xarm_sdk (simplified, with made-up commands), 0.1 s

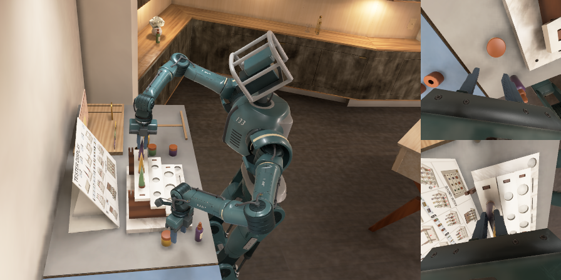R 495 -57 202, 5 0 -100, -100 0 -5, 16. L 370 315 63, 0 0 -100, -67 -75 0, 50. Base. Camera 526 1268 1188, -19 -79 -58, -98 17 10
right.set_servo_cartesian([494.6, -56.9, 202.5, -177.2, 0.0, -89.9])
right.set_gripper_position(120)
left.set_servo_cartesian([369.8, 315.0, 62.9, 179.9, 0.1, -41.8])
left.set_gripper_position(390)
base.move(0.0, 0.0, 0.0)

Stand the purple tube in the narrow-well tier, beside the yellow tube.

right.set_servo_cartesian([499.1, -56.8, 201.4, -179.8, -0.3, -89.9])
right.set_gripper_position(0)
left.set_servo_cartesian([369.5, 314.9, 62.8, 179.9, 0.1, -41.8])
base.move(-0.2, 0.2, 0.0)
